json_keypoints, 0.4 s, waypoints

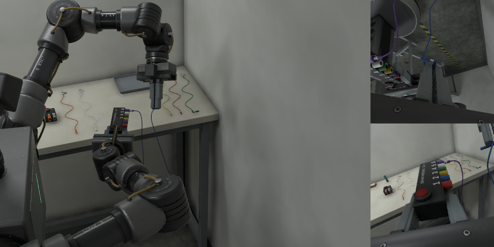R 345 360 179, 17 97 -17, 99 -17 -1, 36. L 467 400 230, -13 -62 -77, 83 -50 26, 3. Camera 300 -1111 1175, 14 82 -55, 99 -17 -1
{"right": {"points": [325.1, 243.6, 199.9, 317.8, 364.8, 179.8, 372.5, 355.3, 179.1]}, "left": {"points": [482.4, 474.9, 322.8, 476.4, 394.3, 233.4, 456.9, 406.0, 227.2]}}

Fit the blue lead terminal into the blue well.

{"right": {"points": [325.3, 243.5, 199.7, 335.2, 361.8, 179.6, 354.9, 358.4, 179.3]}, "left": {"points": [444.0, 442.9, 301.4, 438.7, 353.8, 220.5, 418.7, 357.8, 220.1]}}
